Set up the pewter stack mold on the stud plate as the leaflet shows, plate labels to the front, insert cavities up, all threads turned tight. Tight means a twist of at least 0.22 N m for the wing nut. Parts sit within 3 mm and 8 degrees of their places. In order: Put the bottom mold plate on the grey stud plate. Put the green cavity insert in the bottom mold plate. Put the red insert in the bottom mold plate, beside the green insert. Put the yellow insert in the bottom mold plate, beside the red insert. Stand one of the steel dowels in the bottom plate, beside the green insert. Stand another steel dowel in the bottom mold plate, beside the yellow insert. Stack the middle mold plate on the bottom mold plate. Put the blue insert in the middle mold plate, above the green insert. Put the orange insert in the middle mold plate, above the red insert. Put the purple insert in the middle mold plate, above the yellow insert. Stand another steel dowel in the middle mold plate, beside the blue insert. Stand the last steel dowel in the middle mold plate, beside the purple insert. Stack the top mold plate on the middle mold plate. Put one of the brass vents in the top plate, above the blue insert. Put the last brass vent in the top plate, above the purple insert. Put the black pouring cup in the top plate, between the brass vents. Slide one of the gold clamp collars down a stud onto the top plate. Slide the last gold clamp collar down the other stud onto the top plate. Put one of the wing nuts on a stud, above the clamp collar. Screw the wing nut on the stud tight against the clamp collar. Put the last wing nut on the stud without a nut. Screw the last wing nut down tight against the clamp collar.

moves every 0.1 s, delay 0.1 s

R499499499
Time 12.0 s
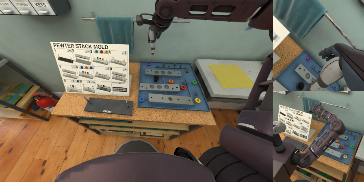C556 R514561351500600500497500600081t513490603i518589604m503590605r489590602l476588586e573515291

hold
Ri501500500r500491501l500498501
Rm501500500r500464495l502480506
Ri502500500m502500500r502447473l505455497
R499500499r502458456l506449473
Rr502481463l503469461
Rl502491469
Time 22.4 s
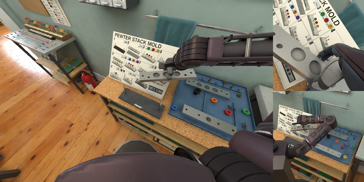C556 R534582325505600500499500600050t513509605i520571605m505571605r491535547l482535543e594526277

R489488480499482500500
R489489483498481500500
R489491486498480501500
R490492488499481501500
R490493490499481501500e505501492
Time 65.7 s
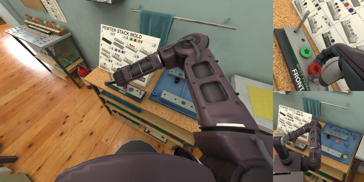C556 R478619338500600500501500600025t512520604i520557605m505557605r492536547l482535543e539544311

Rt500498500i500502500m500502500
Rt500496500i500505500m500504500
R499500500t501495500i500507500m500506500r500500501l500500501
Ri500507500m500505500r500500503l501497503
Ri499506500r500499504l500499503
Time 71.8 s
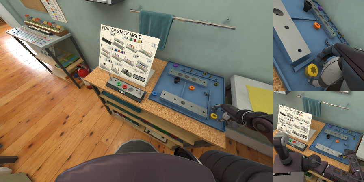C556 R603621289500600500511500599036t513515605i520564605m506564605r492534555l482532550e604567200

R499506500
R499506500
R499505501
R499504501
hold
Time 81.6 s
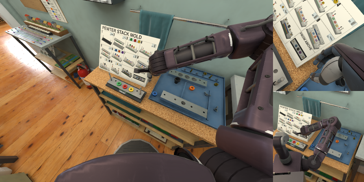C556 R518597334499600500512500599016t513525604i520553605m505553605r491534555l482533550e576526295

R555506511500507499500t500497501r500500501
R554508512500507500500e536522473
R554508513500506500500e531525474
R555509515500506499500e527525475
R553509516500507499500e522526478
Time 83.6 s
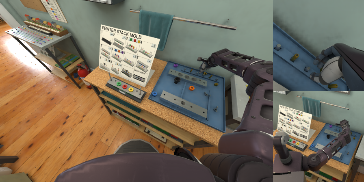C556 R613618370500600500551500586018t513524604i520554605m505554605r491534556l483533550e593553286

hold
hold
hold
R496505502
R494512504
R495514503
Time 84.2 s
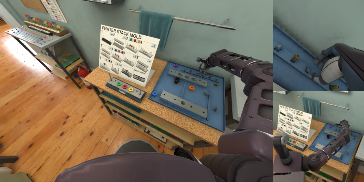C556 R613619372500600500550500586018t513524604i520554605m505554605r491534556l483533550e593554287

R497511501
R498506499
hold
hold
Rt500506500i500496500m500496500
hold
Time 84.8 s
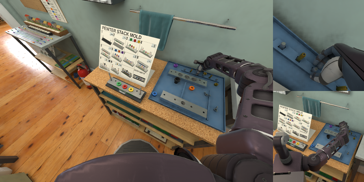C556 R612623372500600500551500586018t513524604i520554605m505554605r491534556l483533550e591557289

Ri500496500m500496500
Rt500505500i500496500m500496500
Rt500504500i500496500m500496500
Rt500505500i500495500m500496500
Rt500502499i500499500m499500500
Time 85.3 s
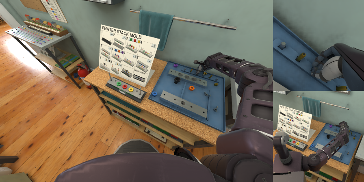C556 R612623372500600500551500586005t513531605i520549605m505548605r491534556l483533550e591557289

Rt501506498i499498499m500499499r500500499l500500499
Rt501509496i499497498m500498498r500500497l500500498
Rt501508497
R499499499i499495499m500496499r500500498l500500498
Ri499495499r500500498l500500498
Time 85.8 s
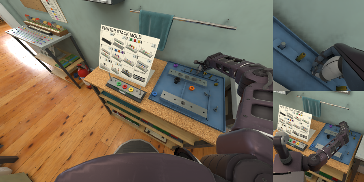C556 R612623372500600500551500586002t513533604i520548605m505548605r492534553l482533548e591557289

Rr500500498
Rr500500498l501501498
R499493499
R499483499r500501498l500501498
R494474496
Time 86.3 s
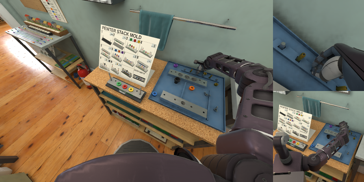C556 R612623372500600500551500586002t513533604i520548606m506547605r492534551l483534546e591557288

R487470490500499500500e512478487
R476473483500497500500e516476480
R465480475500496501500e519484476
R456486470500495501500t500506498r500501499e519492474
R452488470500495500500e515497478
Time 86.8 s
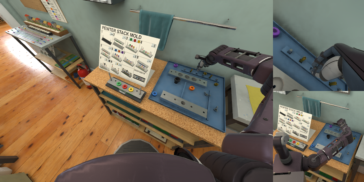C556 R603610366500600500548500588002t513533604i520547606m506547605r492535549l482534544e598547280

R450489471500495500500e511497482
R449490473500495500500e506497490
R448490474500494501500e503495494
R447491476500494501500e498494502
R446491478499494500500
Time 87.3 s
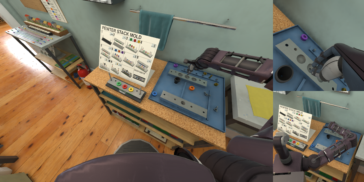C556 R578605353500600502540498592002t513533604i520547606m506547605r492535548l482534544e603545273

R445491481499495500500
R444492483500495500500e486488518
R444493485500494500500e482487522
R444493487500494500500e478488525
R444493489500494501500e471486528
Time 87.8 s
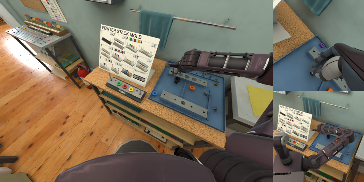C556 R551600343501600503531497595002t513533604i520547606m506547605r492535548l482534544e597540280

R443494491500494501500e464479529
R443494494500494500500e458475529
R443495496500494500500e452474527
R443496499500495500500e451481525
R443497501500495500500e449484521
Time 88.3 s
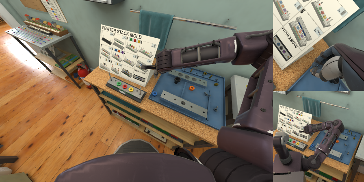C556 R522598340500600503521497598002t513533604i520547606m506547605r492535548l482534544e578529295

R443499503500494500500e447487518
R444499505501494500500e449493515
R443499507501495500500e451500513
R443500509501495500500e452506511
R444501511501494500500e453509509
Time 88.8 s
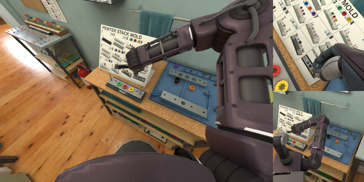C556 R493597342500600503511497599002t513533604i520547606m506547605r492535548l482534544e551524305

R445502513501494501500e455511506
R447502514501495501500e456514504
R455507513501496500500e463522504
R466515511501497500500e474532506
R479526507e487540507
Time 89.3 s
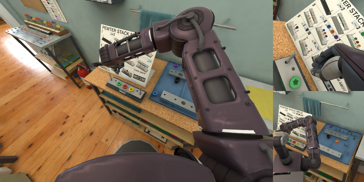C556 R466598349500600504503496600002t513533604i520547606m506547605r492535548l482534544e528531308

R491534503e495544507
R498534501501499500500e501541505
R501527500e503533503
R501517500t501506499i498495498m500496498e503521502
Re501509501
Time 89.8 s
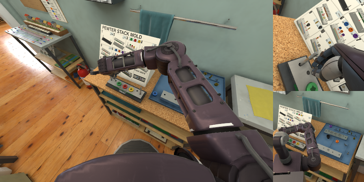C556 R461613351501600504500496600002t513533604i520547606m506547605r492535548l482534544e525550311

R500501499
hold
hold
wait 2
R500500499
R500500499500501501500
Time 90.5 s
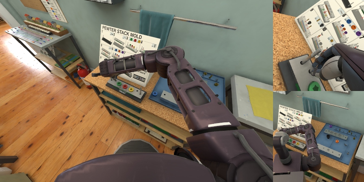C556 R461615351500600504500496600002t513532605i519547605m506546605r492535548l482534544e525553311

R500501499t500508497i500496498m499498498
R500502499
R500502499
R499502500
R499503499
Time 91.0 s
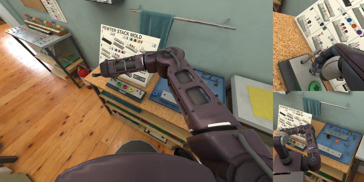C556 R461616351499600504501496600001t513533604i520547605m505547604r492535548l482534544e525554311

R499503499e500508500
R500503499
R500503499
R500503499
R500503499
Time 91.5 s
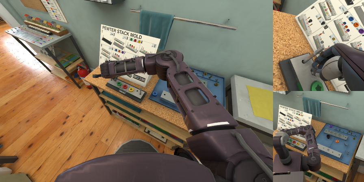C556 R461618351499600504501496600001t512533604i520547605m505547604r492535548l482534544e525556311

hold
hold
hold
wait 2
R500500499
hold
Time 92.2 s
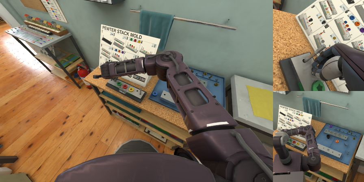C556 R461619351499600504501496600001t512533604i520547605m505547604r492535548l482534544e525557311

hold
Rt500503499i499498499m500498499
Rt500499500i500500501m500500501
Rt500498500i500502500m500502500
Rt500496500i500504500m500504500
